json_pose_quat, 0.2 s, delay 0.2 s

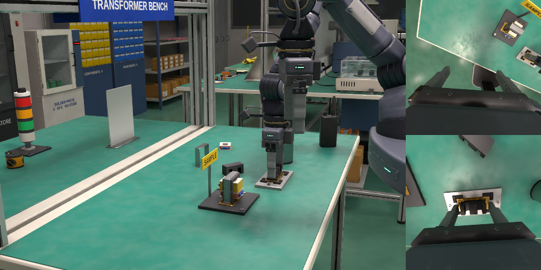R 435 -49 33, 0 0 -100, -35 -94 0, 70. L 438 265 238, 0 0 -100, 0 -100 0, 110. Base. Camera 569 1132 429, 5 -97 -24, -100 -4 -2
{"right": {"position": [0.435, -0.049, 0.033], "rotation": [0.001, 0.984, -0.179, -0.002], "gripper": 0.070}, "left": {"position": [0.438, 0.265, 0.238], "rotation": [0.000, 1.000, 0.000, -0.001], "gripper": 0.110}, "base": [0.000, 0.000, 0.000]}

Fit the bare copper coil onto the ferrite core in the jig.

{"right": {"position": [0.436, -0.050, 0.046], "rotation": [0.001, 0.984, -0.179, -0.001]}, "left": {"rotation": [0.000, 1.000, 0.000, 0.000]}}
